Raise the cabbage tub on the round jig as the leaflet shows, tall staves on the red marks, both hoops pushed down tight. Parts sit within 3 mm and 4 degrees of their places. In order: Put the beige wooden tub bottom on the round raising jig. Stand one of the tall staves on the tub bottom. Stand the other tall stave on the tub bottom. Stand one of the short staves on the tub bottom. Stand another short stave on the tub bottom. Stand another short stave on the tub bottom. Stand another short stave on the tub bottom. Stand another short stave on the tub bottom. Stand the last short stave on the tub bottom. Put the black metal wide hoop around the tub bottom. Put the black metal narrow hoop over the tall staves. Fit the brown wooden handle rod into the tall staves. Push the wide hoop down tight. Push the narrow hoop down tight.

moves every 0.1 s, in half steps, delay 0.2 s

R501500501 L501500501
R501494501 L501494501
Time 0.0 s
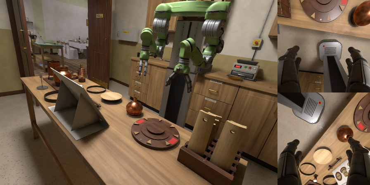C521 R513556509501600499493499400126t518426647i518574647m482574647r482426647e543521574 L571566468499600500419499559126t518574647i518426647m482426647r482574647e625526519

R501480501e500482500 L501480501e500482500
R501468501e500468500 L501468501e500468500
R501466501e500466500 L501466501e500466500
R501478501e500478500 L501478501e500476500
hold
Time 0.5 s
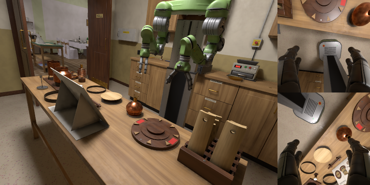C521 R513550509501600499493499400126t518426647i518574647m482574647r482426647e543515574 L571560468499600500419499559126t518574647i518426647m482426647r482574647e625521519

hold
L500498500
hold
hold
B501503499
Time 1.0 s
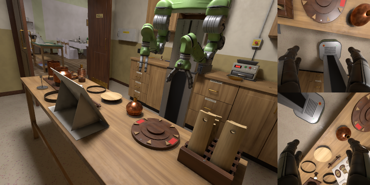C521 R513549509501600499493499400126t518426647i518574647m482574647r482426647e543514574 L571559468499600500419499559126t518574647i518426647m482426647r482574647e625520519

B503511494
B507524487
B511537480
B514546475
B516552472
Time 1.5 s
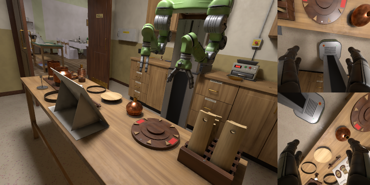C521 R517549506501600499490499401126t518426647i518574647m482574647r482426647e550514568 L573558462499600499421500562126t518574647i518426647m482426647r482574647e630520510

B516554471
B516552472
B514547475
B511538479
B508526485
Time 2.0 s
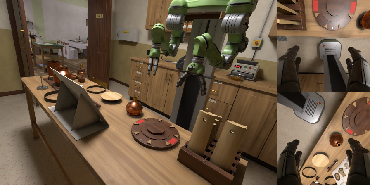C521 R531549488500600499479500402126t518426647i518574647m482574647r482426647e569514550 L583559440499600500428499569126t518574647i518426647m482426647r482574647e642520483

B504513492
hold
hold
hold
hold
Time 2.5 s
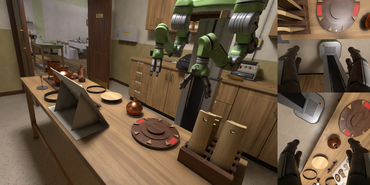C521 R533549486501600499476499403126t518426647i518574647m482574647r482426647e574514545 L583559436499600500430499571126t518574647i518426647m482426647r482574647e645520476

R504498495
hold
hold
hold
hold
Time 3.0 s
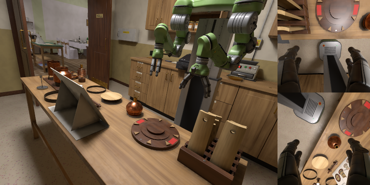C521 R533549485501600499477499403126t518426647i518574647m482574647r482426647e574514545 L583559435499600500430499571126t518574647i518426647m482426647r482574647e645520476

E503500
E519501
E543502
E559503
E554502
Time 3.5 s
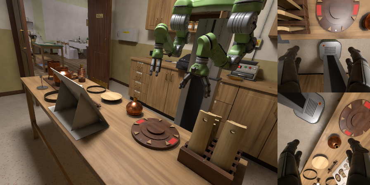C521 R533549486501600499477499403126t518426647i518574647m482574647r482426647e574514545 L583559436499600500430499571126t518574647i518426647m482426647r482574647e645520476

hold
hold
hold
hold
hold
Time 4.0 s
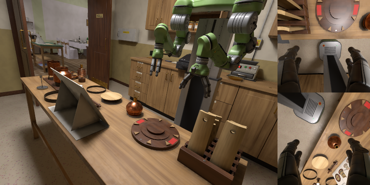C521 R533549486501600499476499403126t518426647i518574647m482574647r482426647e574514545 L583559436499600500430499571126t518574647i518426647m482426647r482574647e645520476

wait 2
Rt500499499i500502499m500502499r500498499
Rt500492496i500508496m500508496r500492496
Rt500482489i500518490m500518490r500482490
Rt500477484i500524485m500524485r500476485
Rt500480484i500521485m500521485r500479485
Rt500489490i500513490m500513490r500487490
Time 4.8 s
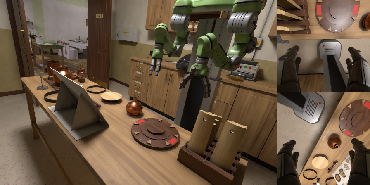C521 R533549486501600499477499403126t518410637i518589639m482589639r482411639e574514545 L583559435499600500430499571126t518574647i518426647m482426647r482574647e645520476

hold
hold
hold
R473504511506494511500 L506496455480494497500t500495500i500505500m500505500r500495500
R444506523511488521500 L508492408461488495500t500489500i500511500m500511500r500489500
R431504528514484527500 L506484384451486495500t500488500i500512500m500512500r500488500
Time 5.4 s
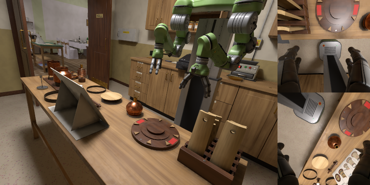C521 R532549486500600500477500403126t518399627i518601629m482601629r482399629e573515545 L583559434499600498430501571126t518574647i518426647m482426647r482574647e644520476

R425502530516484531500 L505472375445486497500t500490500i500511500m500511500r500489500
R420498531520482533500 L504456371440486501500t500493500i500511500m500511500r500489500
R419492532523482533500 L501442368435488504500t500495500i500511500m500511500r500489500
R417486534524480534500 L495422370431490505500t500495500i500511500m500511500r500489500
R416480535526478533500 L489404375428492508500t500494500i500511500m500511500r500489500
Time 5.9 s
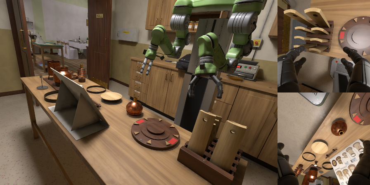C521 R511550494473595513491511401126t518399627i518601629m482601629r482399629e572518543 L585551399505588452422533552098t518558647i518444647m482444647r482556647e639526472

R414472533528478534500 L481388383426498512500t500493500i500511500m500511500r500489500
R416466532532478536500 L472376395425504515500t500492500i500511500m500511500r500489500
R415458530535478536500 L460364412425510517500t500491500i500512500m500512500r500488500
R415452528535476536500 L449356431425516517500t500491500i500512500m500512500r500488500
R420444524540474535500 L438354452427526516500t500491500i500512500m500512500r500488500
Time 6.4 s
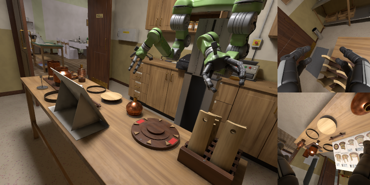C521 R487543503442577527505536407126t518399627i518601629m482601629r482399629e570522540 L580521366501541409416550521072t518548647i518460647m482460647r482540647e632531466

R423438519542476535500 L426356473429534517500t500490500i500512500m500512500r500488500
R429434512544476534500 L416366499434542513500t500488500i500512500m500512500r500488500
R432432507548476533500 L405380518439548506500t500488500i500506500m500506500r500494500
R437428500551476534500 L398404535447556500500t500487500i500505500m500505500r500495500
R444428493550476532500 L397426549455560494500t500496499i500506498m500506498r500494498
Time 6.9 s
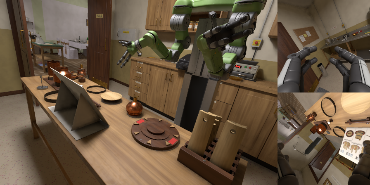C521 R464526508416543535507571430126t518399627i518601629m482601629r482399629e567525538 L558482357472478407414549515038t518532647i518478647m482478647r482522647e626532460

R461444489541480524500 L419454549467550493500t500486495i500523491m500523491r500477491
R476458488532486518500 L448478540480536493500t500496500i500501500m500501500r500499500
R481466489527488515500 L458490537484530492500t500491498i500509497m500509497r500491497
R483468491525490513500 L458492537485530491500t500502502i500489504m500489504r500511504
R480466487527488515500 L455502540487532487500e503434498
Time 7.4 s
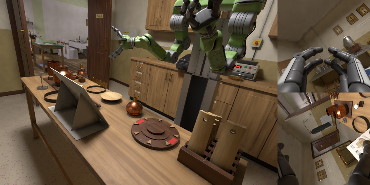C521 R451510505405510529499593463126t518399627i518601629m482601629r482399629e565526537 L535467368436457436427560533012t518517645i518490644m482490644r482510644e628517459

R479464479532486516500 L449516545490536480500i500491503e495472491
R479462473538486516500e497500500 L443528547492540473500e491480485
R478458469543486520500 L444544548494542466500
R477456457553482522500 L449568555497546457500e487482477
R480458445561480524500e488502494 L459592555501546446500e484500472
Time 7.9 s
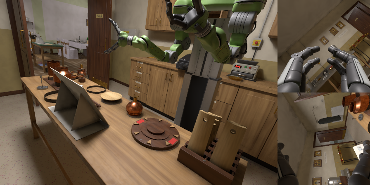C521 R445500499402489518488599492126t518399627i518601629m482601629r482399629e563526536 L520471380413465465451574546021t518519646i518481647m482482646r482518646e627506457

R484464439564480524500 L476612544504542436500e483502468
R487474434566480523500 L499620531507536431500
R491488429567480521500 L523628517511526429500
R493500429567478521500 L544624504509516427500
R496514430567478521500 L562618492508510425500
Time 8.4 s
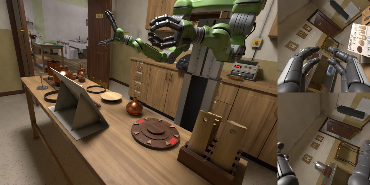C521 R440490481407467487464583544126t518399627i518601629m482601629r482399629e559527534 L513501392401517500514581557022t518519646i518481647m482481646r482519646e623503450

R496526432569480520500 L579606482508504425500
R498540436569480517500 L594592471507498427500
R499552440568478516500 L603578463503492429500
R502562448568478516500 L611562460500488432500
R503570458568478516500 L614548458498486436500
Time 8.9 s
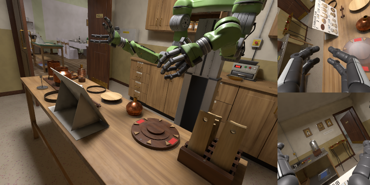C521 R439498461419471449442533574126t518399627i518601629m482601629r482399629e554531532 L534532387433574508562550561022t518519646i518481647m482481646r482519646e621495444

R504580466567478514500 L613532456496484440500
R504586476567476511500 L608518457493484445500
R505592486565476508500 L601506457491484449500
R506596498563476507500 L583508466491486459500
R507598510563476507500 L542528483496494478500
